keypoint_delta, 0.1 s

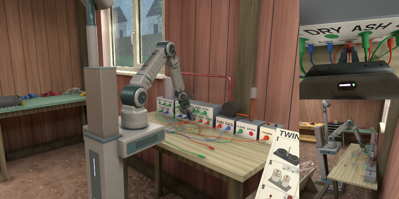R 297 474 1647, 39 86 33, 65 0 -76, 12. Base. Camera 522, 0 19 98, 100 2 0

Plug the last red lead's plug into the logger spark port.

R508501507505498496499498503 B500500500
